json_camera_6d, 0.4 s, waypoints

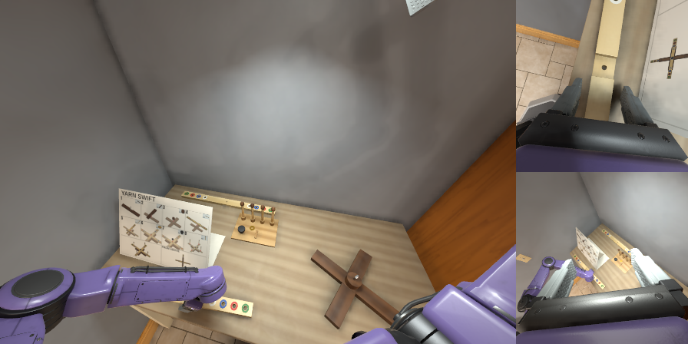R 171 -208 189, -61 16 78, 72 -31 63, 94. L -248 443 617, -55 60 59, 16 -62 77, 66. Base. Camera 1565, 0 -78 -63
{"right": {"position": [0.171, -0.208, 0.189], "rotation": [-0.340, -0.938, -0.072, 0.717, -0.308, 0.625], "gripper": 0.094}, "left": {"position": [-0.248, 0.443, 0.617], "rotation": [-0.822, -0.513, -0.247, 0.155, -0.618, 0.770], "gripper": 0.066}, "base": [0.000, 0.000, 0.000]}

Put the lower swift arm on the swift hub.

{"right": {"position": [0.171, -0.208, 0.190], "rotation": [-0.341, -0.937, -0.072, 0.717, -0.309, 0.625], "gripper": 0.094}, "left": {"position": [-0.252, 0.454, 0.625], "rotation": [-0.822, -0.514, -0.244, 0.158, -0.619, 0.769], "gripper": 0.066}, "base": [0.000, 0.000, 0.000]}
